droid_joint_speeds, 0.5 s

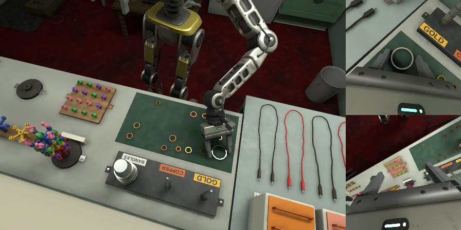R joints 128 4 -96 73 -53 98 -111, 402 35 401, 0 0 -100, 0 100 0, 110. L joints 17 60 -32 89 16 -61 -104, 493 520 16, 50 50 -71, 71 -71 0, 69. Torso joints 465. Base. Camera 799 484 759, -42 -24 -88, -51 86 1

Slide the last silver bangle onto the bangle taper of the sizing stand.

[0.00, 0.00, 0.00, 0.00, 0.00, 0.00, 0.00, 0.00, 0.02, 0.01, 0.00, 0.03, 0.02, -0.03, -0.01, 0.57, 0.000, 0.000, 0.000, 0.000]
